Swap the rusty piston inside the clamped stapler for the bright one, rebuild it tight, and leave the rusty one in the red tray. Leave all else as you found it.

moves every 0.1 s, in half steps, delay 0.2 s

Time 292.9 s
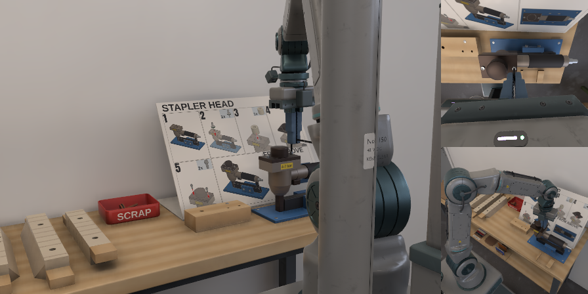C510 R539549517500600500582500557004e537459434

R504490504500438500500
R505496506498402500500
R503500508498386500500
R503500508500384502500
R501500508500384502500
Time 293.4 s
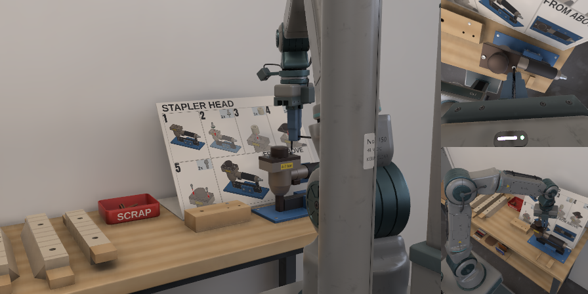C510 R540547518501600500540500592004e538459435

R499500508500384500500
R495500508498384500500e515502509
R495500507498384500500
R494500505500384502500
R492500503500382502500
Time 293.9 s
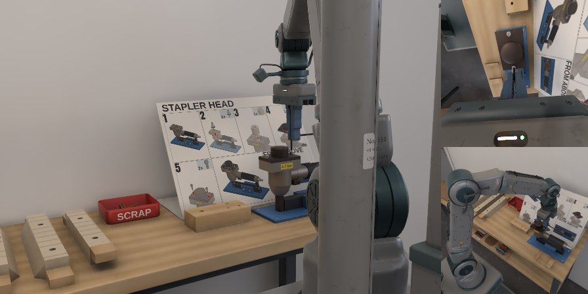C510 R539547520500600500437500578004e542460437

R492498503500382500500
R492500501498384500500
R492500499498384500500
R494500497500382502500
R493500495500382502500
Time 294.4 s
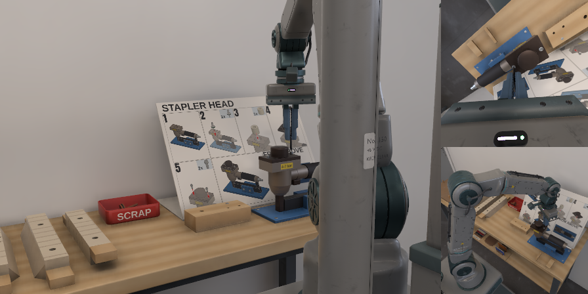C510 R537547521500600500402500480004e544460437

R495500492500384500500
R495500492500384500500
R497500492498384500500
R501500492498382500500
R501500492498382502500
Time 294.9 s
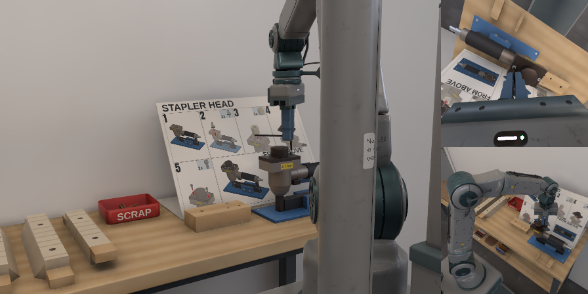C510 R536547519500600500474500404004e546460436

R503498492500384502500
R505500493500384502500
R506500495500382500500
R506500497500390500500
R504500498498432500500
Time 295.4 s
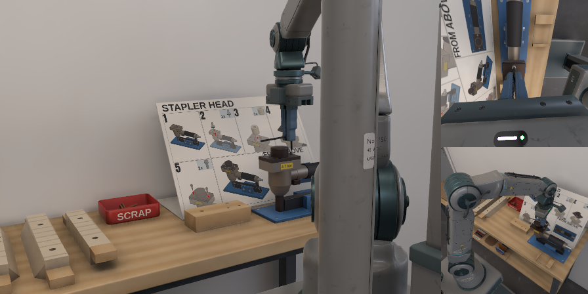C510 R537547517500600500574500433004e548459434

R502502498
R500504500500496500500
hold
R500504500
R500508500
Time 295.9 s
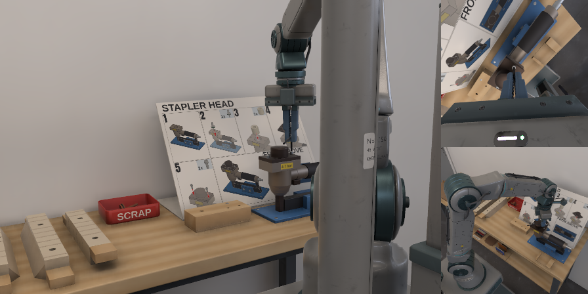C510 R537548517500600500595500469004e549459434

hold
hold
hold
R498500502500550500500
R494500503500600500500
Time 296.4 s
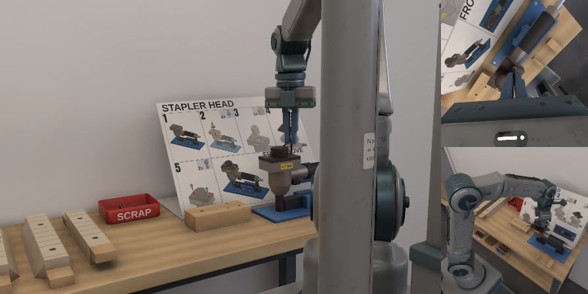C510 R537549517500600500595500469004e549459435

R492500505500616498500
R495500507502618498500
R497500506502618500500
R497500508502618500500
R499500508500620500500
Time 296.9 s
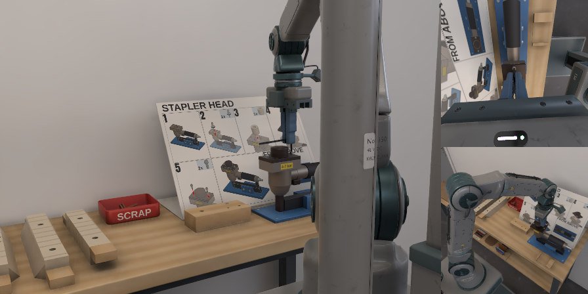C510 R536549518500600500533500405004e546460436

R501500508500620500500
R503500508502618500500
R505500508502618498500
R505500506500618500500
R506500503502618500500
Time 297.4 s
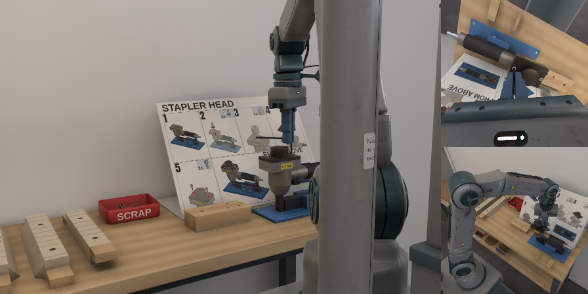C510 R537549520500600500422500437004e543460437

R506500503502620500500
R508500501502620500500
R508500499500618500500e500500498
R508500497500618498500
R506500495500620498500
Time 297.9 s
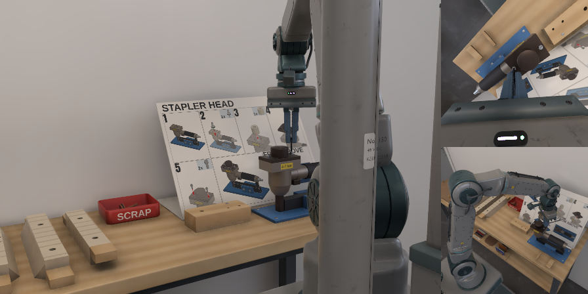C510 R539549521500600500405500532004e542460437

R505500493502620498500
R503502494502618500500
R501502492500618500500
R499502492500618498500
R497502492500618498500
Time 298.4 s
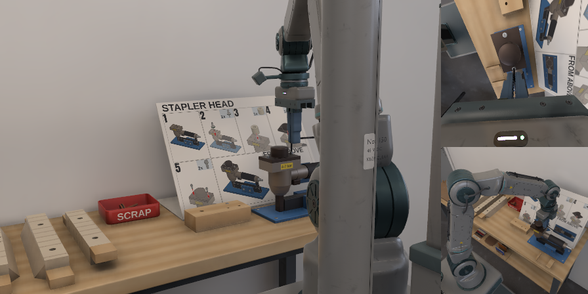C510 R540549519500600500487500599004e539460436

R495502492500620500500
R495502494500612500500
R496502496500570500500
hold
hold
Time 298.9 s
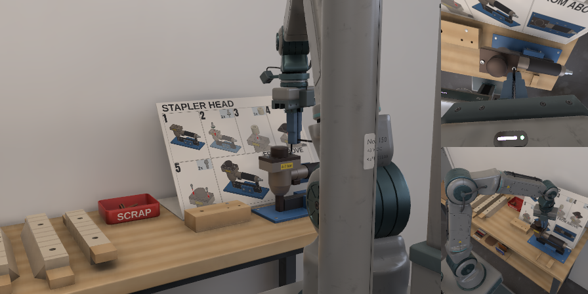C510 R539549517500600500581500558004e537459434

hold
R500494500500490500500
R502488502500474500500
R504490504500438500500
R505496506500402500500
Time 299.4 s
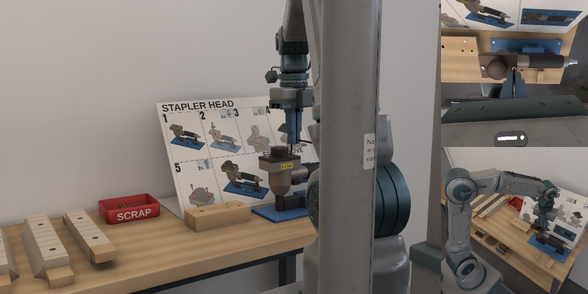C510 R539548517500600500579500561004e537459434

R505500508498386500500
R503500508498384502500
R501500508500384502500
R499500508500384502500
R495500508500384500500
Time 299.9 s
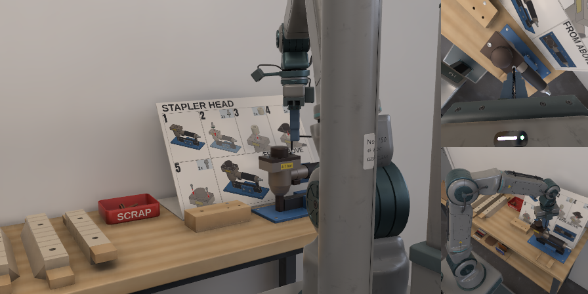C510 R540547519500600500498500600004e540460436

R495500507500384500500
R494500505500382500500
R494500503498382500500
R492500503498384500500
R492500501500384502500
